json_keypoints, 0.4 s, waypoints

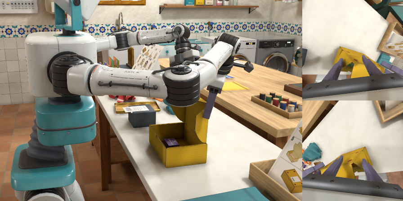R 529 -131 211, 1 40 -91, -56 -75 -34, 76. L 537 75 211, -2 -41 -91, 49 -80 35, 76. Base. Camera 0 -1149 578, 28 91 -29, 96 -29 1
{"right": {"points": [527.7, -179.7, 321.1, 556.6, -95.0, 227.8, 502.3, -167.3, 194.9]}, "left": {"points": [538.9, 124.5, 320.6, 560.7, 36.9, 228.1, 513.5, 113.6, 194.3]}, "base": [0.0, 0.0, 0.000]}

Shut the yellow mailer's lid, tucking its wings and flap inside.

{"right": {"points": [525.7, -163.6, 322.0, 554.4, -78.8, 228.7, 500.3, -151.1, 195.8]}, "left": {"points": [534.2, 107.9, 320.6, 556.6, 20.6, 228.0, 508.9, 96.9, 194.3]}, "base": [-0.1, 0.0, 0.000]}
